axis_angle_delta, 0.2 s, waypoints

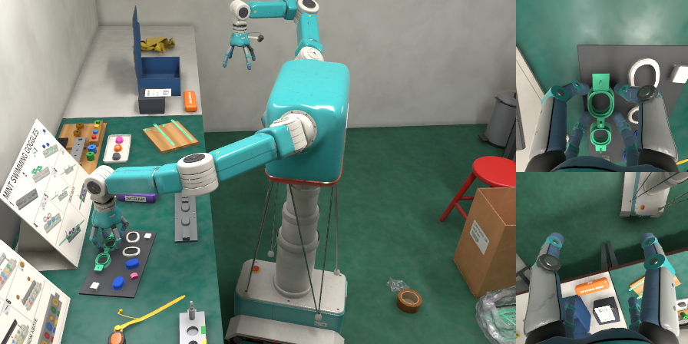R 346 -420 254, -1 0 -100, 69 72 -1, 126, tips 0 -73 123, 72 0 123, 0 72 123, -72 0 123. L 528 515 24, -1 1 -100, -61 -79 -1, 51, tips 0 32 123, 33 0 123, 0 -32 123, -33 0 123. Base. Camera -75 1558 1043, 13 -82 -55, -98 -19 4

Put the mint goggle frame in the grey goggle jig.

right position: 0.0 0.0 0.0; rotation: -0.42 0.53 0.74 0.4
left position: 0.0 0.1 -0.1; gripper: 4.5; thumb: 0.0 -0.6 0.0; index: -0.5 0.0 0.0; middle: 0.0 0.5 0.0; ring: 0.5 0.0 0.0
base: 0.0 0.0 -0.1
